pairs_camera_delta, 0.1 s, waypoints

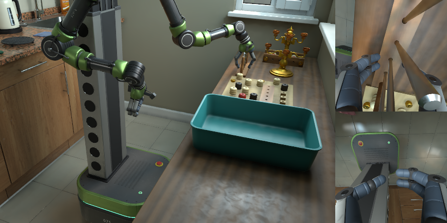R -146 8 1346, -15 86 49, -29 43 -85, 19, tips 0 -19 130, 12 18 131, -12 17 130. L 468 -282 1818, -2 89 46, 99 8 -11, 48, tips 0 33 146, 12 -32 147, -12 -32 147. Base. Camera 1376, 3 -89 -46

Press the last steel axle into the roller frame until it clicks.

R: position x=+1 y=+0 z=+1 rotation rx=-0.1 ry=+0.2 rz=-0.1 grip=-1 thumb thumb_x=+0 thumb_y=+0 thumb_z=+0 index index_x=+0 index_y=+0 index_z=-1 middle middle_x=+0 middle_y=+0 middle_z=+0 | L: position x=-1 y=+9 z=+4 rotation rx=-0.1 ry=-0.2 rz=+0.4 thumb thumb_x=+0 thumb_y=+0 thumb_z=+0 index index_x=+0 index_y=+0 index_z=+0 middle middle_x=+0 middle_y=+0 middle_z=+0 | base forward=+0 left=+0 turn_left=+0.0
